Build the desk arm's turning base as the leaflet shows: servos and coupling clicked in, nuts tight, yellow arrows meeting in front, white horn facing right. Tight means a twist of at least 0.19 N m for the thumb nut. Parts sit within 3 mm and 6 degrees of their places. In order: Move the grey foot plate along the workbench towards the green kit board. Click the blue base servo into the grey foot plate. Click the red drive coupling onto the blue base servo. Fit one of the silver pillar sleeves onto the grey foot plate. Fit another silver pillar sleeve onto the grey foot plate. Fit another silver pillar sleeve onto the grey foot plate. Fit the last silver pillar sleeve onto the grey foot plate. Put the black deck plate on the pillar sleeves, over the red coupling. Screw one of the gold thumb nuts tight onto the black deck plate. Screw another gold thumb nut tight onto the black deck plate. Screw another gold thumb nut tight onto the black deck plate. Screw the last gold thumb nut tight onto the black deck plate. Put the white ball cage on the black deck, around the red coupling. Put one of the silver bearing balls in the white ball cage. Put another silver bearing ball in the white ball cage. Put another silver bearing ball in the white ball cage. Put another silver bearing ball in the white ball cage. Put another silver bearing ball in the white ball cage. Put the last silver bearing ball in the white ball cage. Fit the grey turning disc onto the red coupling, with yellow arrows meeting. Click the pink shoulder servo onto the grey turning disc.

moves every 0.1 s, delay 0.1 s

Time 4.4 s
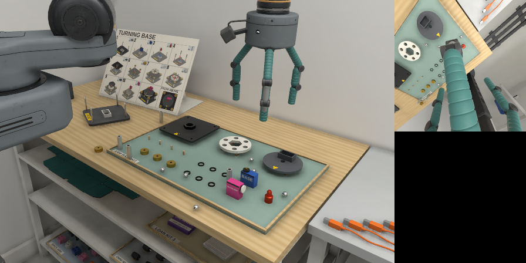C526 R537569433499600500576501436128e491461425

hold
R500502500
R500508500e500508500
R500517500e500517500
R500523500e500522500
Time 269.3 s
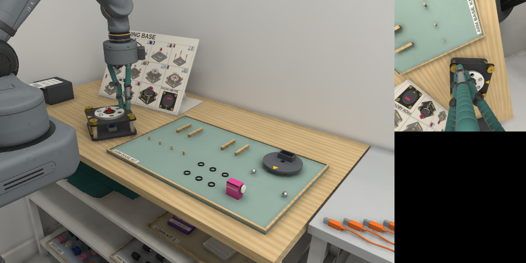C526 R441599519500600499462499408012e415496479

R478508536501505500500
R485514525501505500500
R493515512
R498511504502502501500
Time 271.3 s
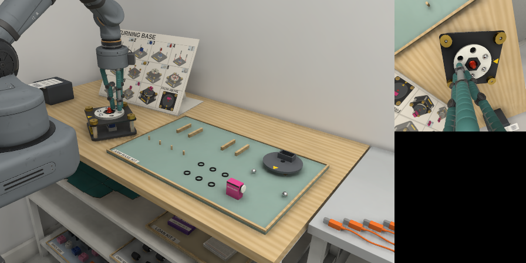C526 R432608533499600500454500411021e413504488

R500485500
R504472497
R511463492
R522470484500500500505
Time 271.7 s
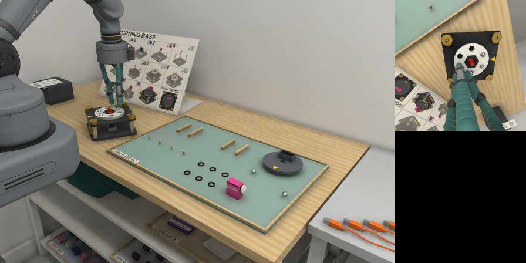C526 R433600532500600500454500411022e413498484

R535486475
R543500469499500500500
R546507468
R545509469e525502489
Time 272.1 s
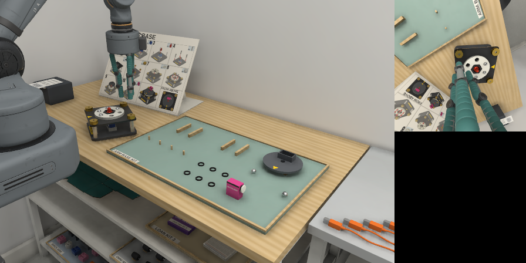C526 R449595521500600500454500411027e422494478

R545509468e525504488
R544509468
R544509468
R544509468
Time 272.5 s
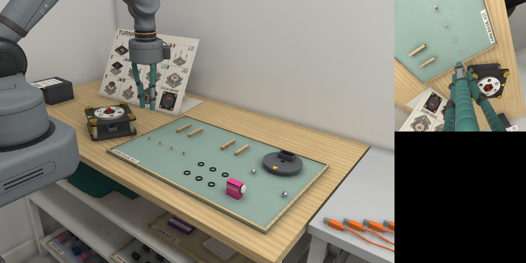C526 R468599508499600500454500411027e434496472

R544509468
R545509468
R544509468
R544509468
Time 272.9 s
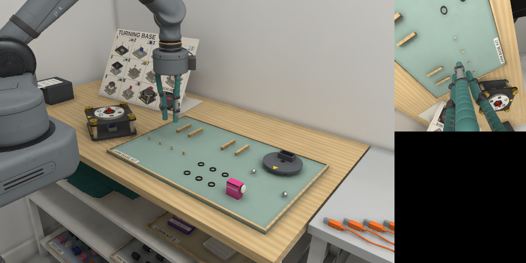C526 R487603494499600500454500411027e448498468

R544509468
R544509468
R545509468
R544509469e531514485
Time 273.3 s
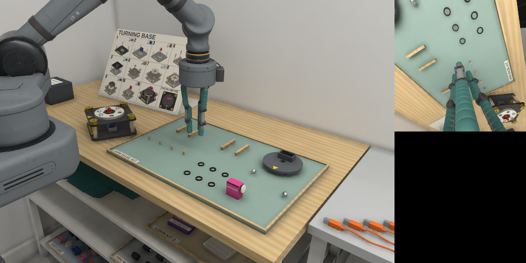C526 R506607481499600500454500411027e463502462

R544509468e531516484
R543509468
R544509469
R541510471
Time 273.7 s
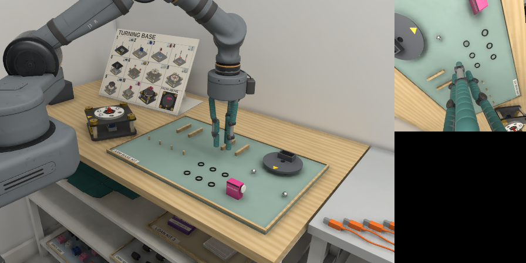C526 R524611467499600500454500411027e478509455

R535509475
R526508481
R517508488
R509506494
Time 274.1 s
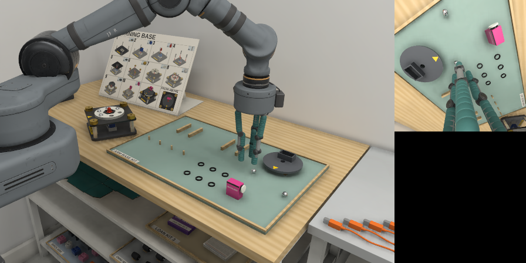C526 R538614457499600500454500411027e488514450

R503503498
hold
hold
hold
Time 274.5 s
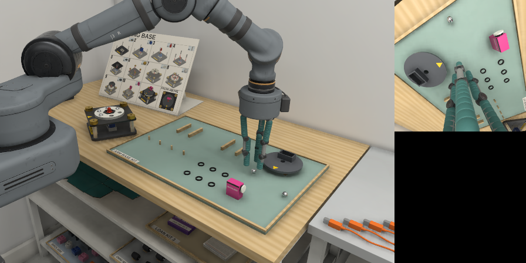C526 R540616456500600500454500411027e489515449

R500508501
R500515502
R500516502
R500512501
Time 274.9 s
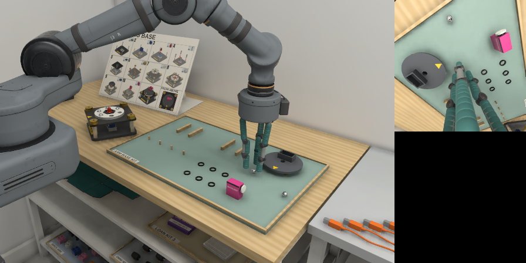C526 R540620457500600500454500411027e490518450

R500507500
hold
hold
R500500500500500500474
hold
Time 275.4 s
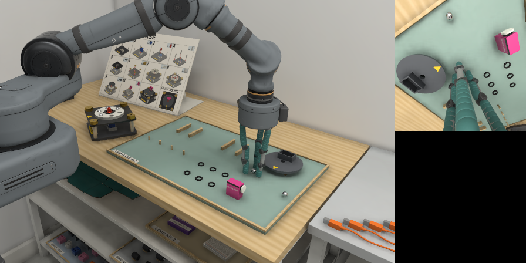C526 R540622457500600500454500411026e490519450

hold
hold
hold
hold
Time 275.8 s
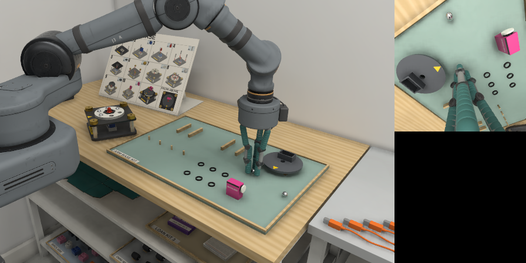C526 R540622457500600500454500411013e490519450

hold
hold
R500498501
R497490502
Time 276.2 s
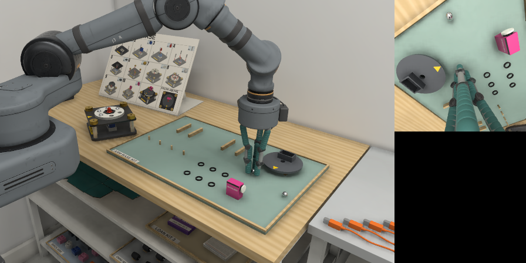C526 R540622457500600500454500411012e490519450

R492482504
R478479512
R465480520
R457486525
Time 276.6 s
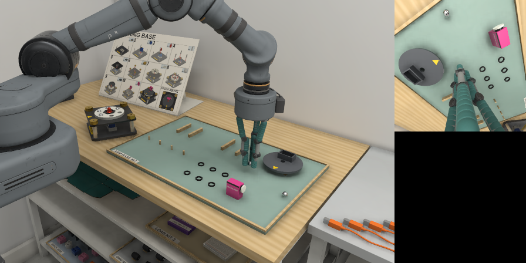C526 R534615460500600501454501411012e481511453

R454491526e462486515
R453494526
R453494526
R453494526
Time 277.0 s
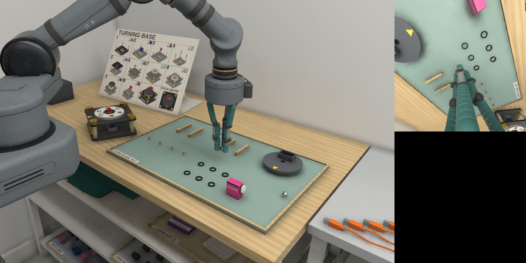C526 R514611471501600500454500411012e465504459

R454494526
R454494526
R453494526
R453494526
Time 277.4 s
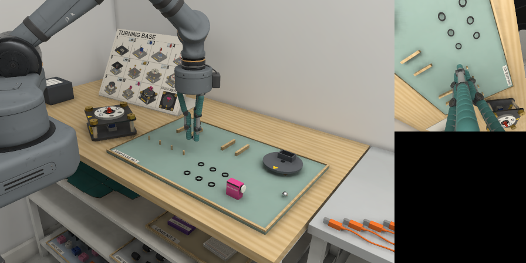C526 R494609482500600500454500411012e450499464

R453494526
R454494526
R453495527
R453494527
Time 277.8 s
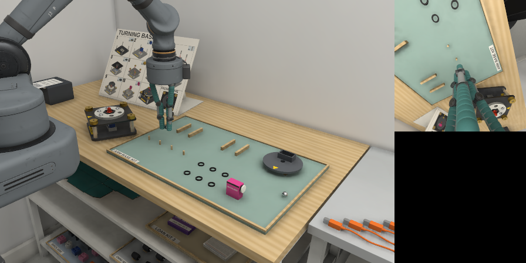C526 R474606494500600500454500411012e435495468

R453494527e466498507
R453494526
R453495526
R454495526
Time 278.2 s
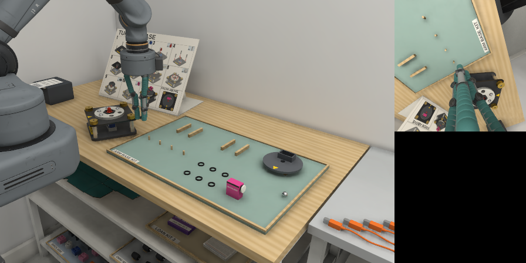C526 R453603505500600499454499411012e421494472

R455496526
R460499523
R467503518
R479507512
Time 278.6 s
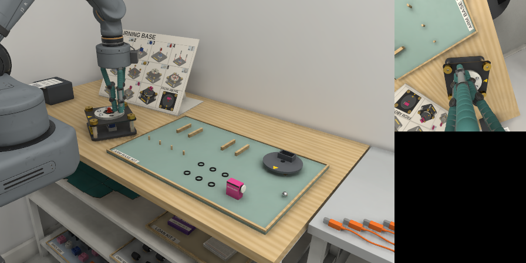C526 R435602515500600499454499411012e411494476

R489509507
R496506502
hold
hold
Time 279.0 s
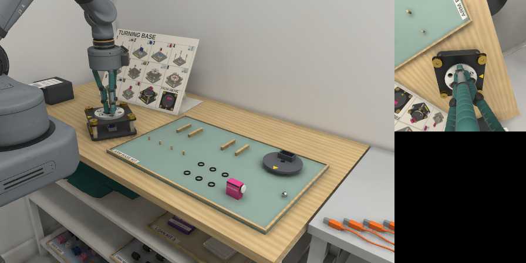C526 R430605518500600499454499411012e410496477

hold
R500503501
R500506501
R500508500
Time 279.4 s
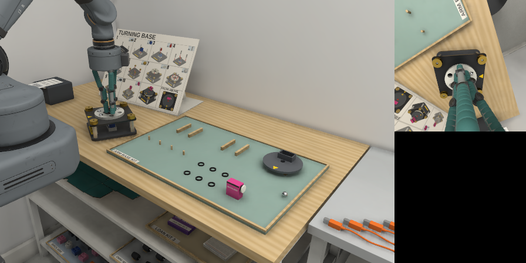C526 R430606518500600499454499411012e410496478

R500507500
R500505500
hold
R500500500
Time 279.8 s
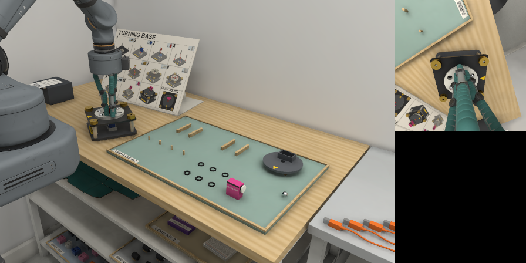C526 R431608518500600499454499411012e411498478

hold
R500500500500500500510
R500500500500500500509
hold
hold
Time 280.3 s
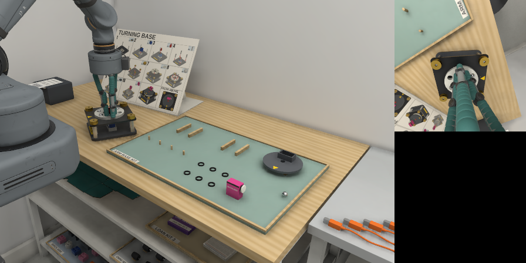C526 R431608518500600499454499411021e411497478

R499499500
R500489500500498500500
R502477499500495500500
R509466493500491500500
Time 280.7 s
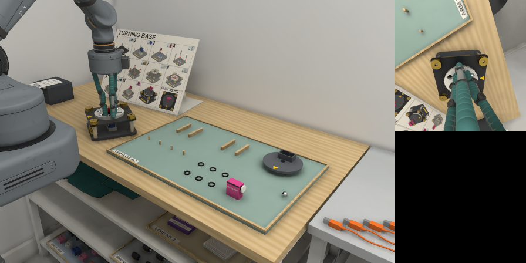C526 R431605518500600500456499410022e410495476

R519465487500488500505
R532478478499487500500
R543495471499486500500
R548505467499486501500e527500488
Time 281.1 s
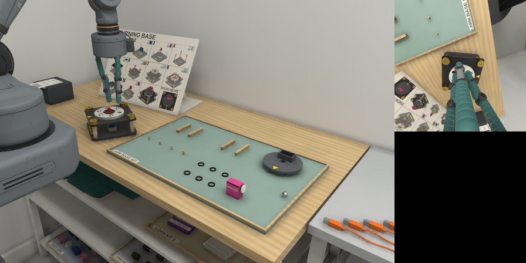C526 R440594511500600500473500404027e415488469

R548508467499487500500
R547508467499487500500
R546508467500487500500
R547509467500487500500
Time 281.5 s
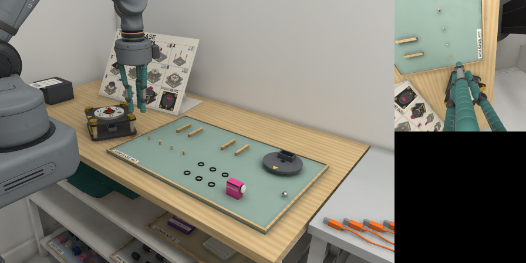C526 R461597497499600500493500400027e428489465

R547508467499486499500
R547508467499486499500
R546508468500487500500
R547508467500487500500e534510488
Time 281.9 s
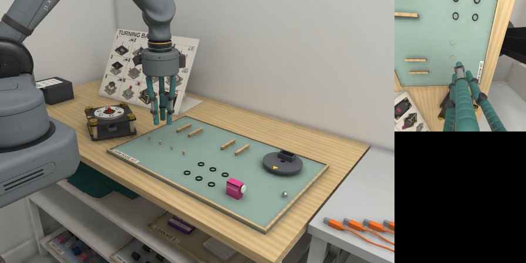C526 R481601483500600500513500401027e443491461

R547508467500486500500
R547508467500486499500
R546509468500487499500
R547509468499487499500
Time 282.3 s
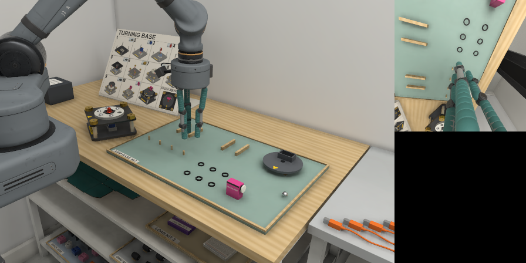C526 R501604469499600500533500405027e459496455

R547508468499486499500
R546508467500486499500
R546508467500487500500
R547508467500487499500e536520482
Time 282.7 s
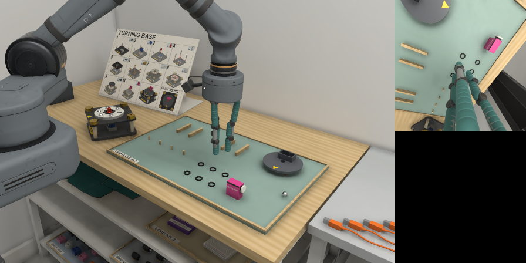C526 R521608455499600500551500414027e476502448

R547508468500487499500
R546509468500487499500
R545509468501486499500
R541509471501486499500
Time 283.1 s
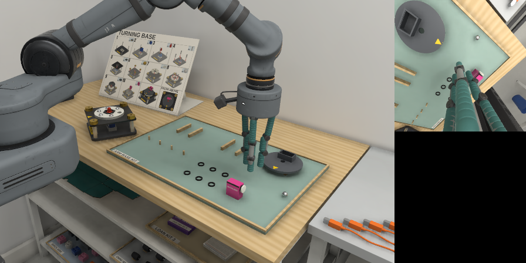C526 R541611441499600499567500426027e493511439

R535508476500487499500
R524508485500491499500
R515508491500494499500
R506505496
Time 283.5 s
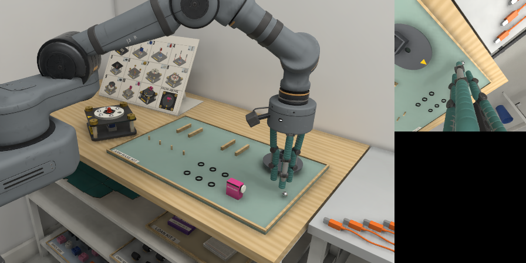C526 R554615432499600500578501438027e503517433

hold
R500500500500500499500
hold
R500501500
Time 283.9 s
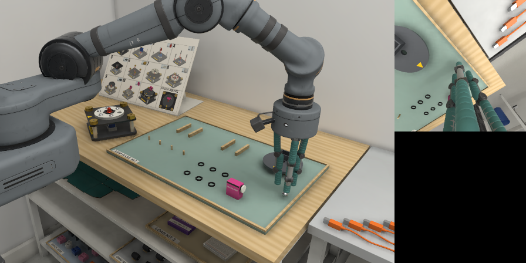C526 R555616431500600500580500440027e503517433

R500508500
R500515501
R501516501
R501512501
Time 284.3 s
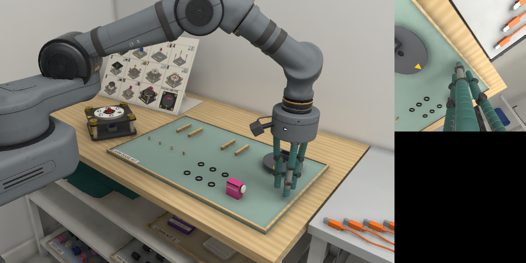C526 R555620431500600500580500440027e504520433

R500506500
hold
hold
R500500500500500500474
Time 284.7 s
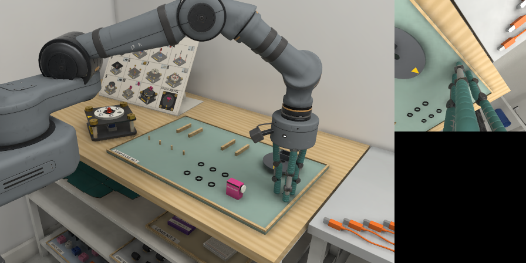C526 R555622431500600500580500439027e504521433

hold
hold
hold
hold
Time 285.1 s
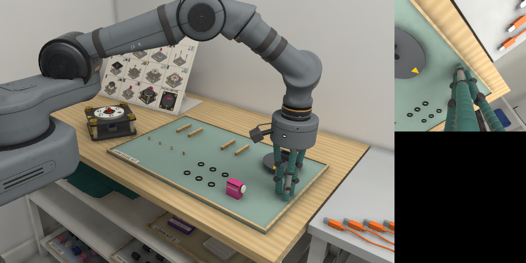C526 R555622431500600500580500439014e504521433

hold
hold
hold
R500498500
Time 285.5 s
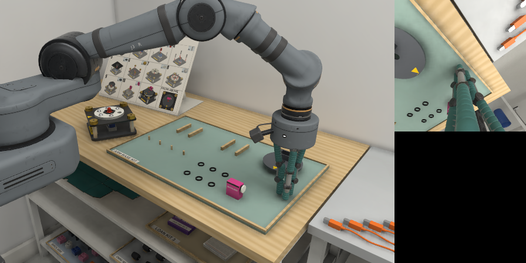C526 R556622431500600500580500439012e504521433

R499489500500501500500
R496479503500502500500
R484474513500503500500
R471476523500503500500
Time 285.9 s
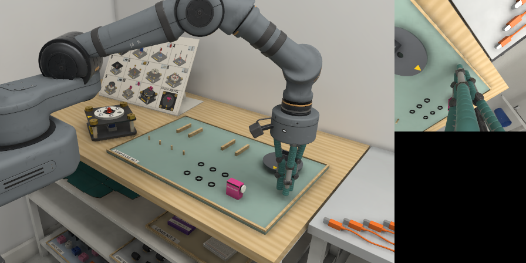C526 R554616432500600500578500438012e500515435

R462484531500503500500e464481522
R457491534500503501500e464484523
R456496534499504501500
R457496534499504501500
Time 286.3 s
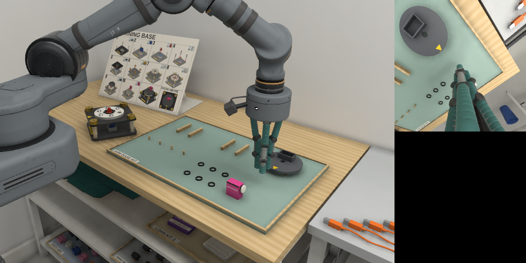C526 R537610445501600500575499434012e484507444

R456497534500503502500
R456496534500503501500
R457496534500503501500
R456496535500503501500
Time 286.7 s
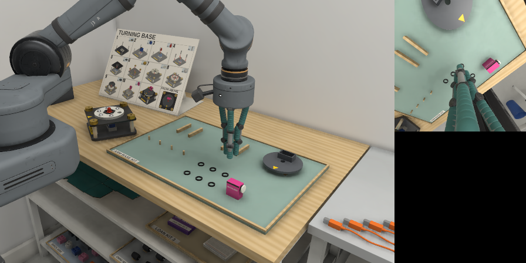C526 R519609460501600500572499430012e470501453

R457497535500503501500
R457497534500504501500
R456496534500503501500
R456496534500503500500e466496516
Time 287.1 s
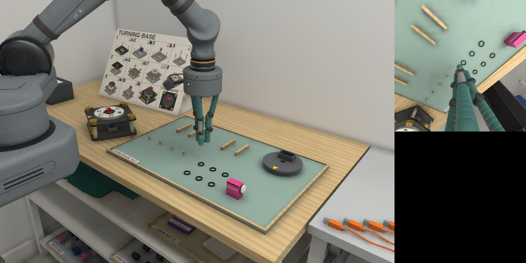C526 R500607475500600500568500427012e456496460

R456496534500503500500
R457496534500503501500
R457496535500503501500
R457497534500503501500
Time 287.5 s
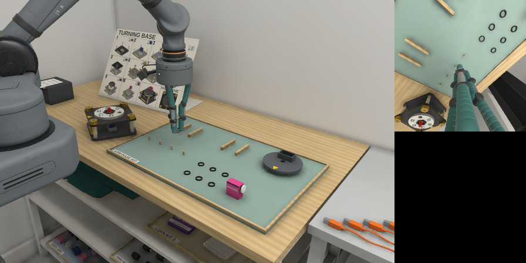C526 R481605489500600499565499424012e441494467

R456496535501503500500
R456496535501503500500
R456497534500503501500
R456497534500503501500
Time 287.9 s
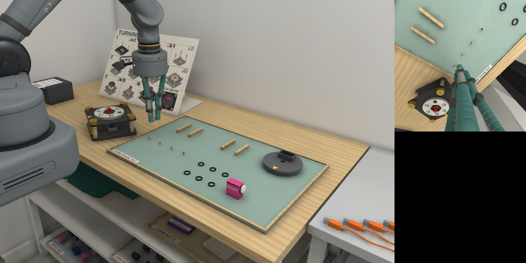C526 R462604504500600499561499421012e429494473

R457497534501504500500
R458497534501504500500e473506512
R462499530501503501500
R468502525501502501500
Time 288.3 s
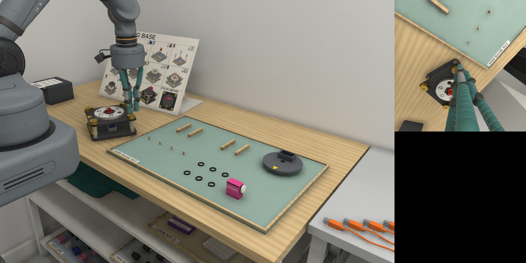C526 R444603519500600499556499417012e418496479

R479506517501502500500
R488508509
R495506504
hold
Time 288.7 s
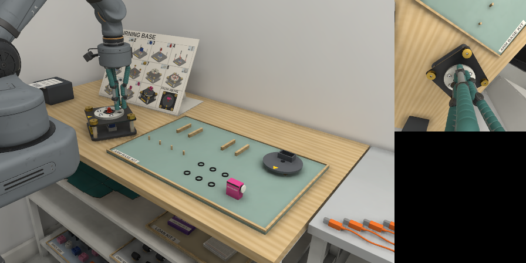C526 R436605525500600499554499416012e415498483

hold
hold
R500502500
R500505500
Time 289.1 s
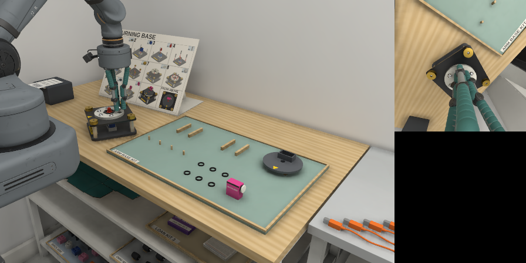C526 R436605525500600500555500416012e415498483

R500507500
R500507500
R500505500
hold
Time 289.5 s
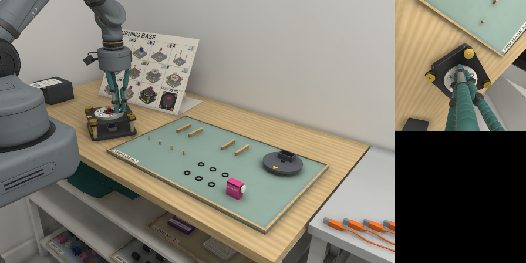C526 R436608525500600500555500416012e415500484

hold
R500500500500501500510
R500500500500501500509
hold
